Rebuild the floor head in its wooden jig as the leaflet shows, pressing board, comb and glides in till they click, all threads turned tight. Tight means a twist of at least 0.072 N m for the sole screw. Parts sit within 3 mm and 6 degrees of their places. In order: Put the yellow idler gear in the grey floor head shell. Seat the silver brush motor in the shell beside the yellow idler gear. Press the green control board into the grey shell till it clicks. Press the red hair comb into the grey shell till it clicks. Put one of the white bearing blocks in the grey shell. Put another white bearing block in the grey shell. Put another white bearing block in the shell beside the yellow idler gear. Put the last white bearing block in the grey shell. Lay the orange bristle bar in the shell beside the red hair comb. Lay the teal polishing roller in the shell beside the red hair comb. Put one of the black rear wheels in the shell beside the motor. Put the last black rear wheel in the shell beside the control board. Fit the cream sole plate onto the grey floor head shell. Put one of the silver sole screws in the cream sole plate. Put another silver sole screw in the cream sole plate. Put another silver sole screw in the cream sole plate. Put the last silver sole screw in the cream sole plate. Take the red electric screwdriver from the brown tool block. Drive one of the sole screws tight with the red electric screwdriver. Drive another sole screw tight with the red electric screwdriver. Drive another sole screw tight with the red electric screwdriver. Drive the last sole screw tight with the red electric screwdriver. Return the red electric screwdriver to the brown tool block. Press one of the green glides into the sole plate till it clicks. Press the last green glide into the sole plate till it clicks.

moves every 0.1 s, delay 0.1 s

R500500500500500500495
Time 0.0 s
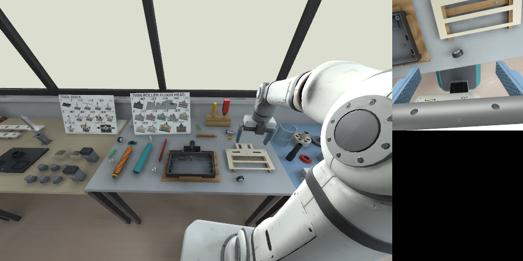C541 R564604352500600500599500488110e544513266

R500504506
R500512515500500500485
R499520526
R499526534500501500487
R499530539
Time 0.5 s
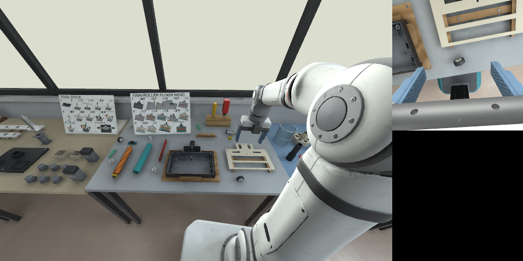C541 R563610360500600499599500488091e546514274

R499531540500501500490
R499531540
R499531540501500500490
R499531540501500500500
R499531540501501500490
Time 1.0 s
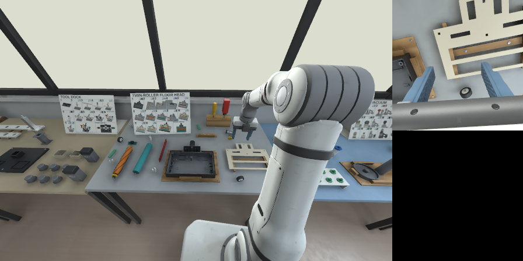C541 R563627381500600499599500487067e549522299

R499531541
R499531541501501500490
R499531540
R499531539501501500492
R499529537
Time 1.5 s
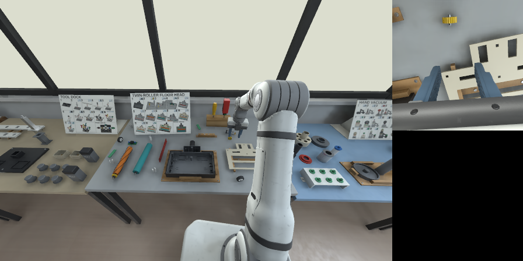C541 R563644402500600499599500486044e551536321

R499525532501500500497
R499519525
R499513518
R500507511
R500503505
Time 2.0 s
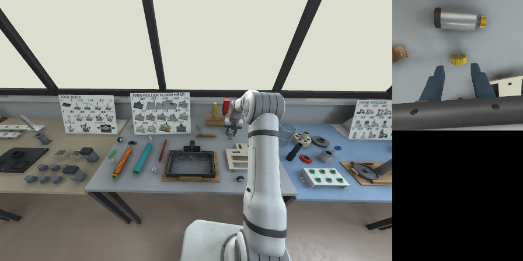C541 R562655416500600500599500485038e551550335

R500500501500501500500
hold
R500499500500500500500
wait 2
R501506499500501500500
R502516498500502500500
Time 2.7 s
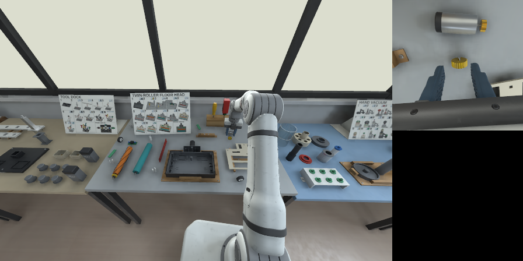C541 R562655417500600500599500485038e551551336

R503520498500502500500
R501517499
R500511499
hold
R500500500
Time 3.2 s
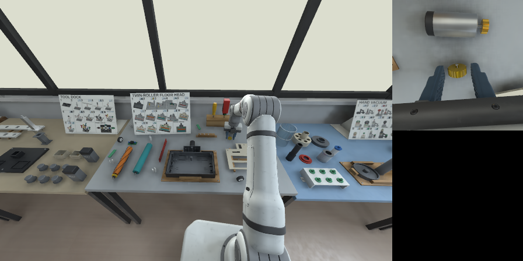C541 R563663416500600500598500482038e552554338

R500499500500500500495
hold
hold
R500499500500500500495
hold
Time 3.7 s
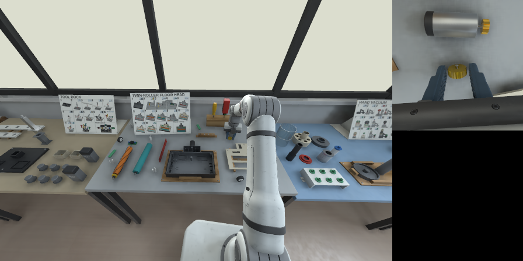C541 R563664416500600500598500482033e552554339

R500500500500500500495
hold
R500500500500500500495
hold
R500500500500500500495
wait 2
R495488497500502500500
R488477493500505500500
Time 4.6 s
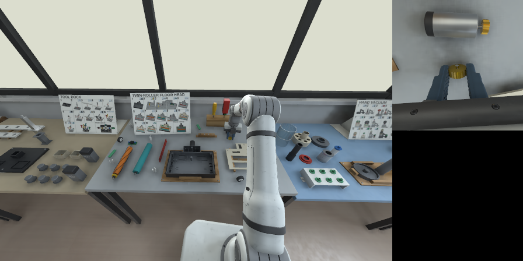C541 R563664417500600500598500482024e552555339

R475475486501511501500
R464481480500516502500
R458487478499518502500
R458490477499519502500
R458492477499519502500
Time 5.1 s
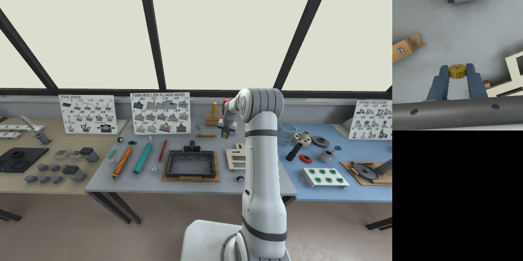C541 R549653409498600500592502461024e545544330

R457492476499519503500
R457492476499518503500
R458492477499518502500
R458492477499519502500
R457492477499519502500
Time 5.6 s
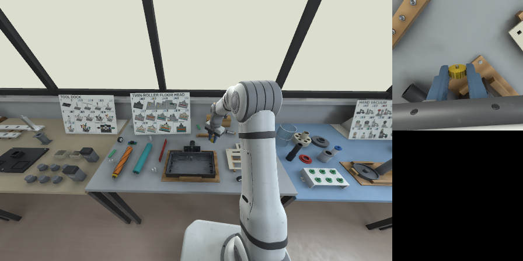C541 R526649397495600500573504432024e536536321

R457492477499518502500
R457491477498518503500
R458492477498519503500
R458492476498519502500
R458492477498519502500
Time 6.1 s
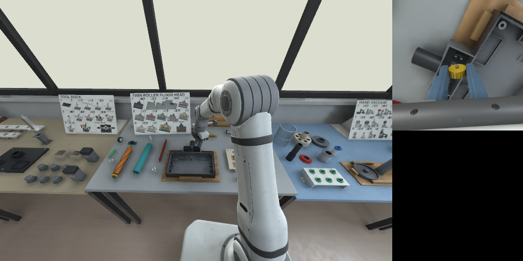C541 R503645385491600500545504411024e527530312

R458492477498518503500
R458492477498518503500
R458494477498518502500
R462502479497517502500
R469510484498514502500
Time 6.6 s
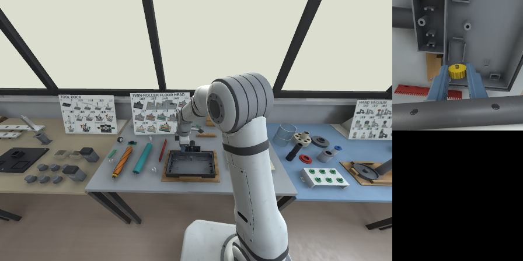C541 R480641372488599501513502401024e519527304

R481516491499508502500
R492516495499503501500
R498510499
R500504500
hold
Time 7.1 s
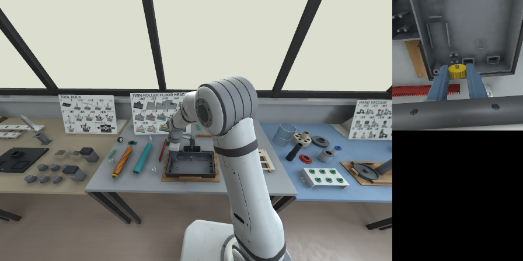C541 R471648367486599500499500400024e514529305

hold
R500500500
hold
R500501500
R498507502
R497513504
R498515504
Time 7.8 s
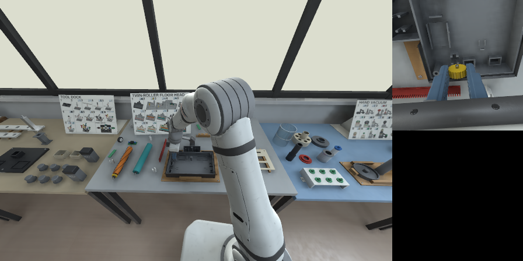C541 R470650368486599500499500400024e514530306

R499512502501501500500
R500507500
R500504500
hold
R501501500
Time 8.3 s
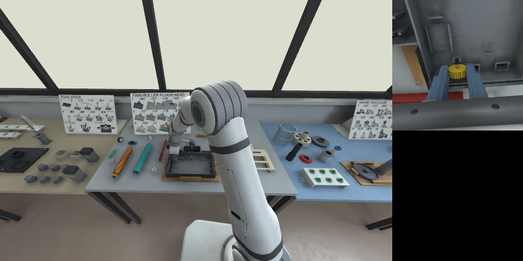C541 R470655369486599501498500400024e512533309

hold
R502500500
R502501500500500499500
R501501500500500497500
R499501499499500495500
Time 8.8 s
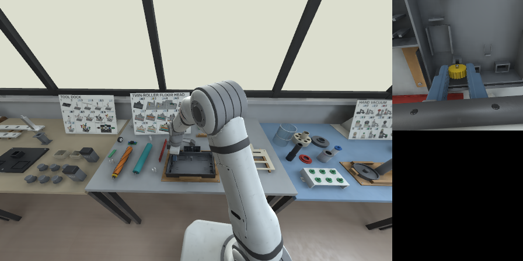C541 R471655369487599501498500400024e512533309

R499502499499500493500
R499502500500500493500
R499502501501500494500
R499504501501500496500
R499508500500500498500
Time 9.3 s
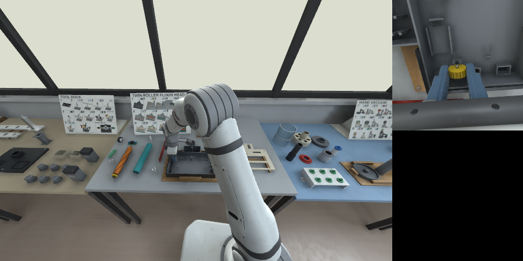C541 R470656369498600501498501400024e508535310

R500510499
R500509499
R500505500500500500500
hold
hold
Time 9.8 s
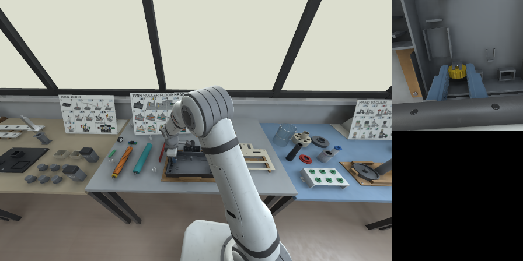C541 R470660369500600500498500400024e506537312

R500500500500500500510
R500500500500500500505
hold
hold
R500498500
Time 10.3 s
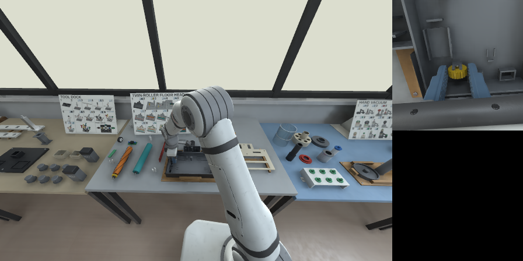C541 R470660369500600500498500400029e506537312

R500486500
R501473501500499500500
R508466504500497500500
R517468510500494500506
R530481520500489500500
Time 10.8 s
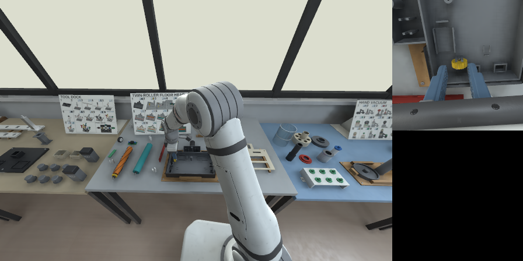C541 R472649370500600500501500400029e510533308

R540495527500484499510
R545504530500482499500
R546505531500482500504
R546504531500482500500
R546504530500482499504
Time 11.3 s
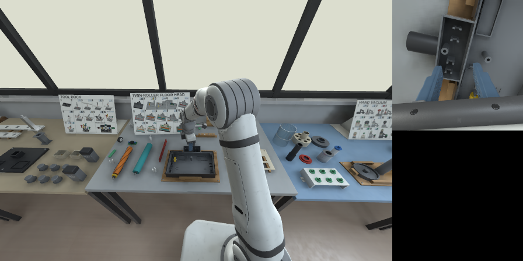C541 R494647385499600500531500405043e520533313

R546504530500482499500
R546504530500482500504
R547504530501482500500
R546504530501482499504
R546504530500482499500
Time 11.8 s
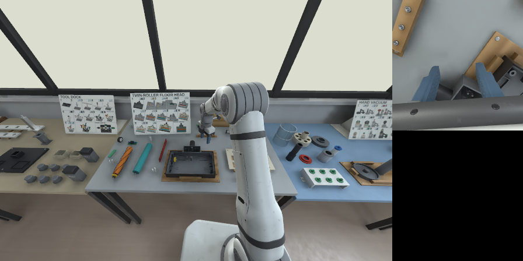C541 R519650401499600500560500420055e530538323

R546504531500482499504
R546504531501482500500
R546504530501482500504
R546504530500482499500
R545504530500482499503
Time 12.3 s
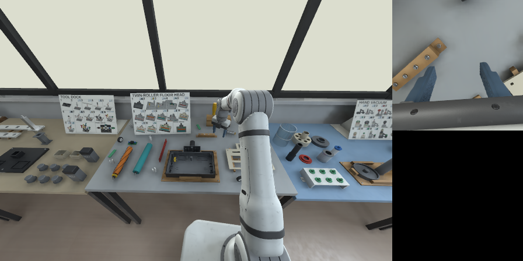C541 R544652417500600500583500445063e541547334

R541503527500484500500
R536503523501486500500
R527502518501490500500
R518501512500493499500
R509500506500496499500
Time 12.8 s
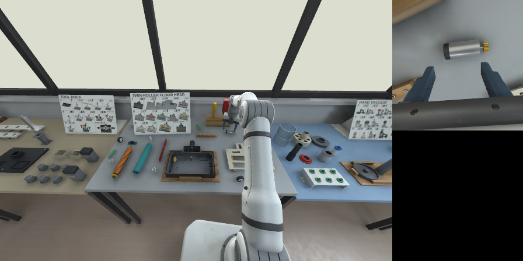C541 R563654429499600500594500467066e551560342

R503500502
R501499501501500500500
hold
R500500500
hold
R500501500
R501507503
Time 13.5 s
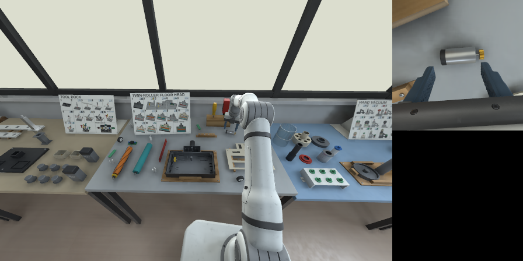C541 R565654430500600500595500470066e553562343

R503514506
R503516505
R501512502
R500505500500501500500
hold
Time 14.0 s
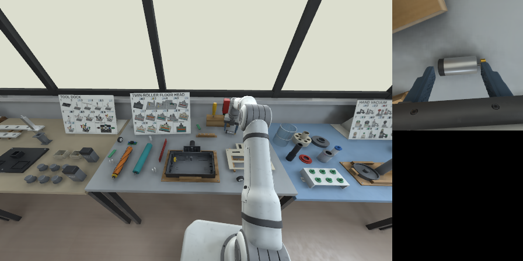C541 R566660432500600500595500470066e553566346

hold
R500500499500500500493
hold
hold
hold
R500499500500500500493
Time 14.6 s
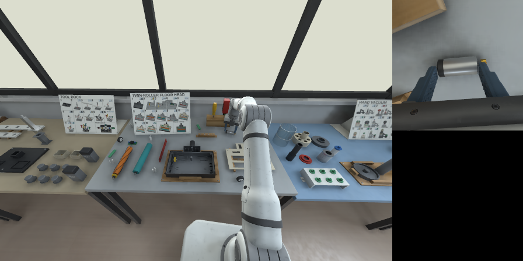C541 R566660432500600500595500469059e553567346

hold
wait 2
R499500500500500500493
R499500500500500500504
hold
hold
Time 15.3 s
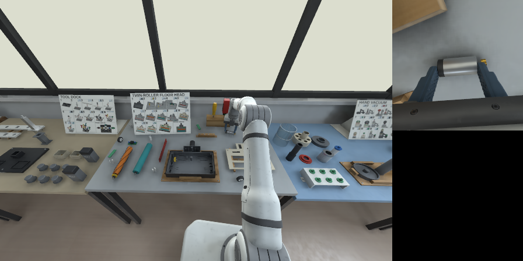C541 R565660432500600500595500469057e553567346

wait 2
R497489498500496500500
R493480495500492500500
R489478492500487500500
R486484489500483500500
R484490489500481500500
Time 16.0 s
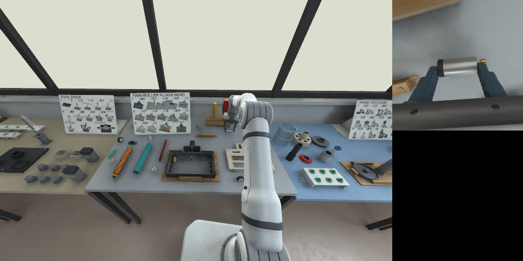C541 R562653430500600500599500483057e552562344

R483493488500481500500
R483495489500481500500
R484496489500481500500
R484496488500482500500
R484496488500482500500
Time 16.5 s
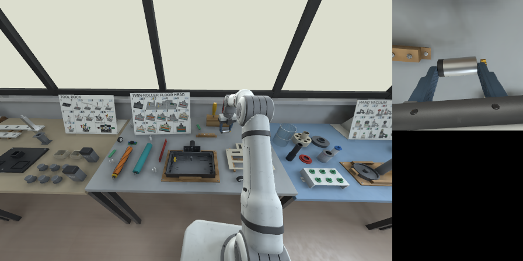C541 R553651424500600500598500518057e547554339

R484496488500481500500
R484496489499481500500
R483496489499481500500
R483497489500481500500
R484496488500481500500
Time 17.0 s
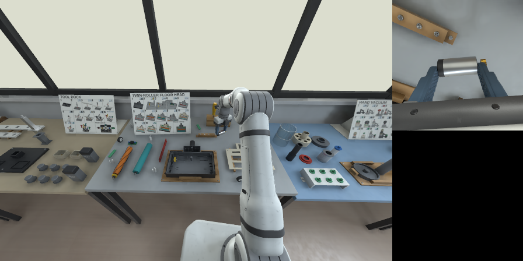C541 R544649418500600500586500551057e543549335

R484496488500481500500
R484496489500481500500
R483496489500481500500
R483496488500481500500
R484497488500482500500
